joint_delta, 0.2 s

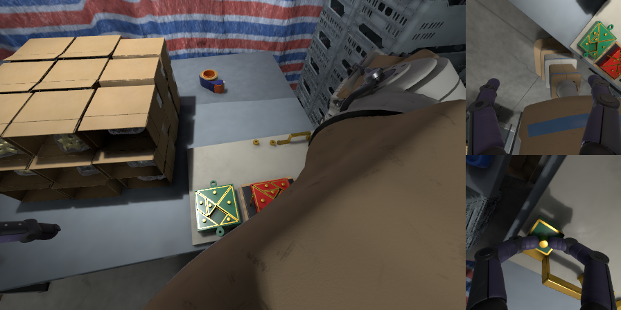R joints 33 71 -112 39 -14 34 5, 125 -720 39, 0 0 -100, 10 99 0, 10, tips 0 -13 130, 0 13 131. L joints 134 18 -84 120 -84 45 -73, 254 128 503, 0 0 -100, 0 -100 0, 126, tips 0 75 146, 0 -74 147. Torso joints 622. Base. Head -48 56. Camera 62 -56 729, 37 -41 -83, -74 -67 0

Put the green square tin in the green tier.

R525523494534482487486490t500504496i500490494
